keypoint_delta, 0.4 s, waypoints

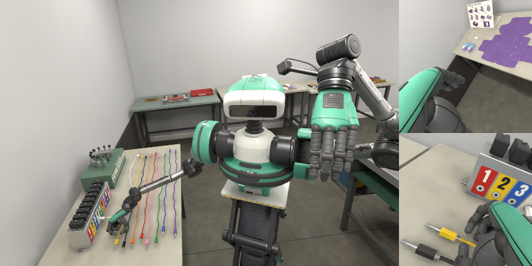R -494 923 891, 2 94 -34, -100 0 -7, 7, tips 18 31 106, 18 63 108, 7 44 74, -10 40 66, -22 39 59. L 223 266 427, 0 100 0, 42 0 91, 96, tips 15 12 123, 21 -106 124, 4 -106 125, -13 -107 122, -28 -104 102. Base. Camera 1766, -4 40 91, 100 9 0

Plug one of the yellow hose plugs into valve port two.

R494526492504501500495500500t500500500i500500499m500500499l500500500 L500500500500501499499500499 B500500500
